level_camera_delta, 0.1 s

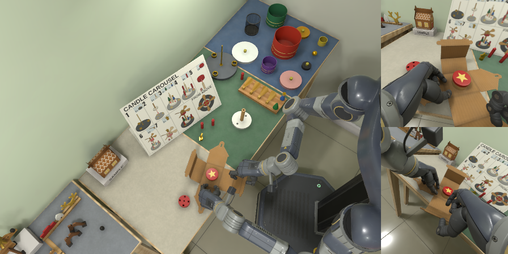R 142 1314 369, -21 96 -18, -94 -14 32, 22, tips 17 21 106, 17 73 107, 6 43 74, -10 41 66, -21 39 60. L 16 1348 357, 14 76 64, 97 1 -23, 12, tips 16 -28 124, 15 -66 126, 6 -44 74, -10 -40 66, -21 -39 59. Base. Camera 1363, -5 90 43, 100 5 0

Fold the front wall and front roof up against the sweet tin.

R487488505505500506498t500502500i500500500m500501500r500500500l500500500 L501506500499501499506t493505500i499498500m500500500r500500500l500500500 B500500500
